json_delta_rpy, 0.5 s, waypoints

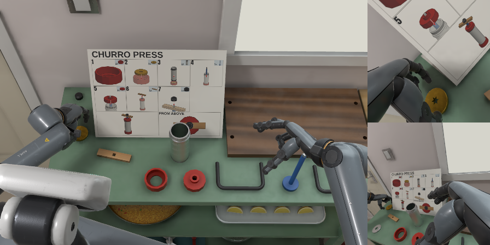R 500 -222 319, -26 72 -64, 94 34 0, 96, tips 17 -13 122, 29 106 123, 6 107 125, -13 40 67. L 558 362 36, -1 0 -100, -100 -5 1, 38, tips 17 -9 120, 27 -84 122, 6 -43 75, -13 -40 67. Base. Camera -59 -193 1223, 52 17 -84, 31 -95 0

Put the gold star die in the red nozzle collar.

{"right": {"thumb": {"thumb_x": -0.1, "thumb_y": 0.4, "thumb_z": 0.1}, "ring": {"ring_x": 0.1, "ring_y": -0.1, "ring_z": 0.2}}, "left": {"grip": 0.37, "thumb": {"thumb_x": 0.1, "thumb_y": -2.9, "thumb_z": -2.0}, "index": {"index_x": -0.1, "index_y": 3.0, "index_z": -2.8}, "middle": {"middle_x": 0.0, "middle_y": -0.6, "middle_z": -0.3}, "ring": {"ring_x": -0.1, "ring_y": -0.4, "ring_z": -0.2}}}
